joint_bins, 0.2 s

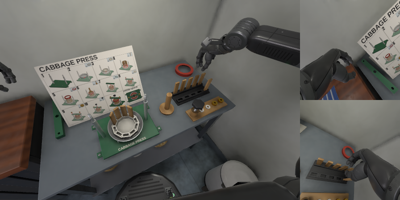R joints 112 64 -109 98 76 -56 38, 547 -345 206, 0 0 -100, 100 3 0, 18, tips 15 30 124, 24 63 126, 7 63 126, -10 40 66, -21 39 60. L joints 108 79 -93 99 79 -68 26, 491 448 257, 0 0 -100, -100 -7 0, 29, tips 15 -25 124, 23 -69 125, 6 -69 125, -10 -40 66, -21 -39 60. Torso joints 290. Base. Head -9 49. Camera 89 -12 574, 61 -10 -78, -16 -99 1

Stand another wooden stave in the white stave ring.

114 140 133 103 158 145 63 48 128 128 128 128 128 128 128 128 128 128 128 128 128 128 128 128 128 128 128 128 128 128 77 128 128 128 128 128 128 128 128 128 128 128 128 128 128 128 128 128 128 128 128 128
